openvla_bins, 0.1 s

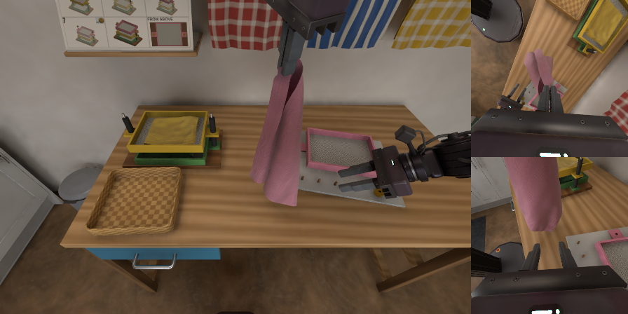R 274 58 518, -72 29 63, 29 -70 65, 36. L 82 -147 329, 2 50 86, -39 -79 47, 2. Base. Head 0 47. Camera 594, 0 -68 -73

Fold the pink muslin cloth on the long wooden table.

128 130 127 128 129 128 84 128 129 128 126 123 121 0 128 128 128 128 128
